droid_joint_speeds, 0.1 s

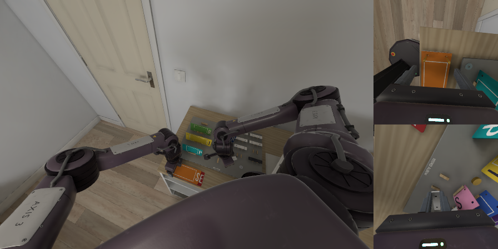R joints 75 66 -119 118 -69 -34 63, 279 -355 71, -5 -30 -95, 99 -17 0, 19. L joints 67 -5 -108 70 -67 -16 29, 383 -87 36, 0 0 -100, 69 -73 0, 96. Torso joints 899. Base. Head -26 52. Camera 124 -37 754, 56 -27 -79, -44 -90 0

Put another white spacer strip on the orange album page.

[-0.07, -1.02, 0.03, 0.16, -0.46, -0.14, 0.51, 1.00, 0.35, 0.32, 0.24, 0.55, 0.11, -0.05, -0.17, 0.13, 0.007, 0.000, 0.000, 0.00, 0.00, 0.00]
